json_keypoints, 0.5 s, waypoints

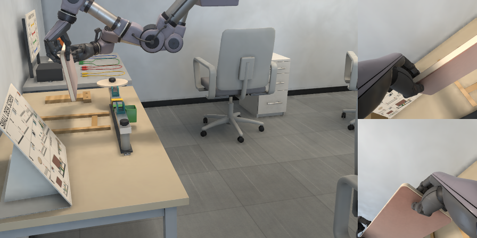R 609 -94 1041, 26 96 -6, 96 -26 -11, 13, tips 15 35 124, 22 62 125, 5 63 125, -12 43 56, -28 40 51. L 595 220 1077, -21 -2 -98, -97 -8 22, 12, tips 15 -32 124, 21 -59 125, 5 -59 125, -12 -43 56, -28 -40 51. Base. Camera 378 1642 1336, -13 -93 -34, -99 15 -1
{"right": {"points": [577.5, -210.0, 1048.9, 592.9, -90.0, 1043.2, 624.1, -98.6, 1039.6], "thumb": [14.6, 35.0, 123.8], "index": [21.8, 62.4, 125.5], "middle": [5.0, 62.7, 125.2], "ring": [-11.8, 42.7, 55.8], "little": [-27.7, 39.9, 50.8]}, "left": {"points": [620.3, 222.4, 1194.6, 579.0, 218.9, 1080.9, 610.1, 221.4, 1074.0], "thumb": [14.8, -31.8, 124.4], "index": [21.5, -58.7, 125.1], "middle": [5.0, -58.9, 125.3], "ring": [-11.8, -43.0, 55.5], "little": [-27.8, -40.2, 51.2]}, "base": [0.0, 0.0, 0.000]}

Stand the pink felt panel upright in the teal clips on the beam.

{"right": {"points": [577.7, -210.0, 1049.5, 599.3, -91.7, 1043.2, 618.5, -97.1, 1041.0], "thumb": [18.7, 65.0, 109.8], "index": [19.9, 44.2, 118.6], "middle": [5.0, 49.0, 119.3], "ring": [-11.6, 42.7, 55.7], "little": [-27.5, 39.9, 50.7]}, "left": {"points": [620.8, 221.9, 1195.3, 585.2, 218.8, 1080.3, 604.7, 220.4, 1075.9], "thumb": [18.1, -58.2, 113.9], "index": [20.5, -47.2, 120.5], "middle": [5.0, -47.9, 120.8], "ring": [-11.7, -43.0, 55.4], "little": [-27.6, -40.4, 51.2]}, "base": [-131.8, -26.7, -0.005]}
